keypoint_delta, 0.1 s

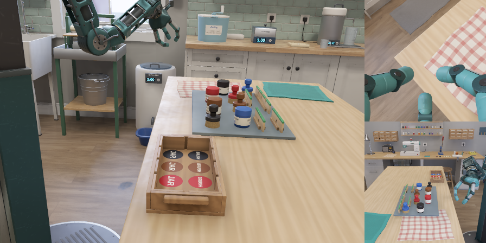R -46 172 1459, 41 76 50, 34 38 -86, 33, tips 0 -25 152, 21 12 153, -21 12 153. Base. Camera 1251, 2 35 93, 100 -4 0

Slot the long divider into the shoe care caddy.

R503501500498499504501502496t500500501i500501500m500500500 B510500450
